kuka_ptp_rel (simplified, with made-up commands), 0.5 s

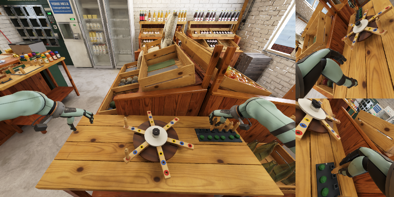R joints 31 64 -15 96 102 -79 3, 512 -346 955, 1 -1 -100, 77 64 0, 7, tips 10 31 105, 18 49 106, 4 52 107. L joints 75 96 -78 114 125 -46 -14, 452 303 1012, 0 0 -100, -63 77 0, 58, tips 13 -3 105, 18 -75 105, 3 -75 105. Torso joints 272. Base. Head 1 32. Camera 133 1 1413, 79 1 -61, 1 -100 0

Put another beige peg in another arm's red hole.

R: PTP_REL {A1 0.42, A2 -1.00, A3 -4.02, A4 17.05, A5 9.30, A6 -6.04, A7 -4.53}
R: GRIP(0.0)
L: PTP_REL {A1 0.04, A2 -0.01, A3 0.02, A4 -0.05, A5 0.06, A6 -0.06, A7 0.00}
L: GRIP(59.0)
